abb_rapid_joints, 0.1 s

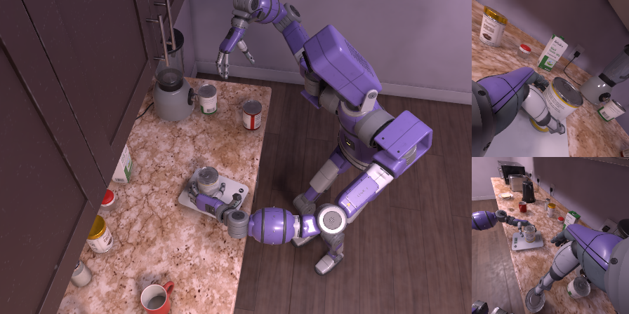R joints 105 111 -37 116 -54 87 -152, 290 -365 332, -4 41 -91, 100 -2 -6, 96, tips 15 -12 123, 21 106 124, 4 106 125, -13 107 122. L joints 88 8 -64 52 122 -50 1, 568 -159 79, -53 -75 -39, -82 57 0, 89, tips 15 6 124, 21 -99 126, 4 -99 126, -13 -98 122. Torso joints 438. Camera 963 569 1377, -34 -48 -81, -82 58 0
T_ROB_R: MoveAbsJ [105.4,111.2,-37.2,115.8,-54.4,86.8,-152.3], vmax, fine, tool0;
T_ROB_R: g_MoveTo 96.0;
T_ROB_R: Set_thumb [14.9,-12.0,123.1];
T_ROB_R: Set_index [21.1,105.7,124.2];
T_ROB_R: Set_middle [4.0,106.3,125.3];
T_ROB_R: Set_ring [-12.5,106.7,121.6];
T_ROB_L: MoveAbsJ [88.5,8.2,-63.9,52.4,122.3,-50.1,1.4], vmax, fine, tool0;
T_ROB_L: g_MoveTo 89.4;
T_ROB_L: Set_thumb [15.0,5.6,123.9];
T_ROB_L: Set_index [20.9,-98.8,125.7];
T_ROB_L: Set_middle [3.9,-98.7,125.9];
T_ROB_L: Set_ring [-12.6,-98.3,121.9];
Set_torso [438.2];

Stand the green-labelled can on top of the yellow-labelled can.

T_ROB_R: MoveAbsJ [108.2,116.5,-51.0,112.7,-50.0,79.6,-157.4], vmax, fine, tool0;
T_ROB_L: MoveAbsJ [90.5,8.7,-61.5,47.6,123.6,-55.3,-1.0], vmax, fine, tool0;
T_ROB_L: g_MoveTo 96.0;
T_ROB_L: Set_thumb [15.0,12.6,122.9];
T_ROB_L: Set_index [20.9,-105.8,124.7];
T_ROB_L: Set_middle [4.0,-106.0,124.7];
T_ROB_L: Set_ring [-12.6,-106.3,121.9];
